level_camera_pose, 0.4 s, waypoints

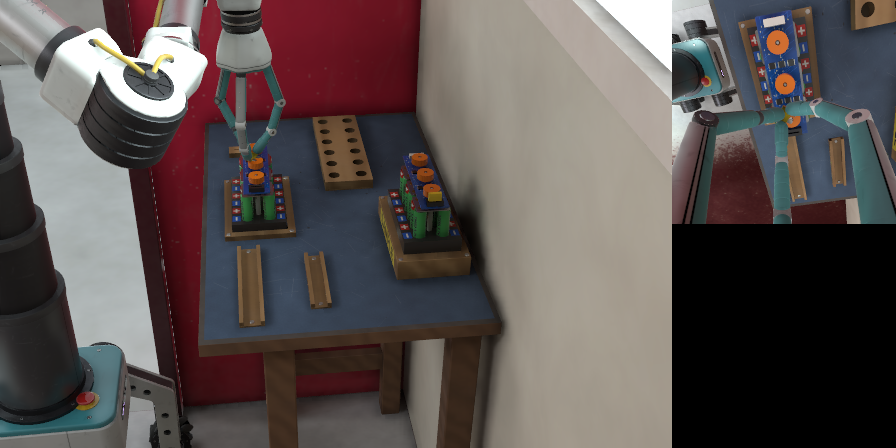R -140 674 1254, 0 100 1, 82 0 -57, 7, tips 0 -6 198, 11 3 199, -12 4 199. Camera 804, 0 55 84, 100 1 0
R465668563500600501582500443007t500500500i500500500m500500500

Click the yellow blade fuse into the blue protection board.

R465671561500600500571500430000i491499498m509498497
